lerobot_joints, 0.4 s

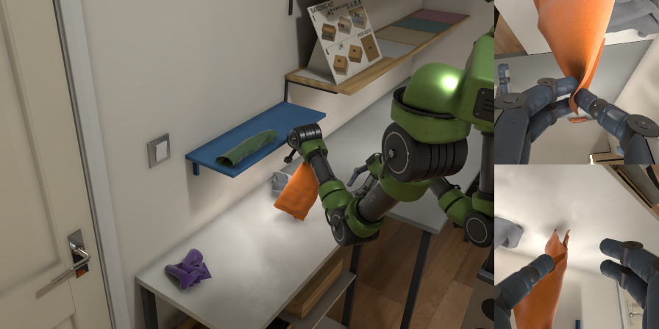R joints 26 -22 126 19 -51 -155, 449 -281 171, 46 42 -78, -73 68 -7, 44, tips 0 -31 145, 12 30 146, -12 30 146. L joints -33 26 87 7 -53 -142, 603 -219 267, 4 -64 -77, 98 -10 14, 0, tips 0 6 143, 12 -8 145, -12 -7 145. Torso joints 715. Camera -189 1071 1093, 55 -67 -50, -76 -64 1
{"right_j1.pos": 26.1, "right_j2.pos": -21.8, "right_j3.pos": 126.0, "right_j4.pos": 19.2, "right_j5.pos": -51.0, "right_j6.pos": -154.6, "right_grip.pos": 35, "right_thumb_x.pos": 0.0, "right_thumb_y.pos": -31.1, "right_thumb_z.pos": 145.0, "right_index_x.pos": 11.5, "right_index_y.pos": 30.4, "right_index_z.pos": 146.4, "right_middle_x.pos": -11.5, "right_middle_y.pos": 30.4, "right_middle_z.pos": 146.4, "left_j1.pos": -33.3, "left_j2.pos": 25.7, "left_j3.pos": 86.7, "left_j4.pos": 6.9, "left_j5.pos": -52.6, "left_j6.pos": -141.5, "left_grip.pos": 0, "left_thumb_x.pos": 0.0, "left_thumb_y.pos": 6.0, "left_thumb_z.pos": 143.4, "left_index_x.pos": 11.5, "left_index_y.pos": -7.8, "left_index_z.pos": 145.5, "left_middle_x.pos": -11.5, "left_middle_y.pos": -7.3, "left_middle_z.pos": 145.4, "t1.pos": 714.6}

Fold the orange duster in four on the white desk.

{"right_j1.pos": 26.1, "right_j2.pos": -21.8, "right_j3.pos": 126.1, "right_j4.pos": 19.2, "right_j5.pos": -51.0, "right_j6.pos": -154.5, "right_grip.pos": 35, "right_thumb_x.pos": 0.0, "right_thumb_y.pos": -31.2, "right_thumb_z.pos": 145.0, "right_index_x.pos": 11.5, "right_index_y.pos": 29.7, "right_index_z.pos": 146.3, "right_middle_x.pos": -11.5, "right_middle_y.pos": 30.1, "right_middle_z.pos": 146.3, "left_j1.pos": -32.3, "left_j2.pos": 23.2, "left_j3.pos": 89.6, "left_j4.pos": 8.3, "left_j5.pos": -53.9, "left_j6.pos": -143.6, "left_grip.pos": 0, "left_thumb_x.pos": 0.0, "left_thumb_y.pos": 0.2, "left_thumb_z.pos": 141.1, "left_index_x.pos": 11.5, "left_index_y.pos": -2.5, "left_index_z.pos": 143.1, "left_middle_x.pos": -11.5, "left_middle_y.pos": -2.5, "left_middle_z.pos": 143.2, "t1.pos": 714.6}
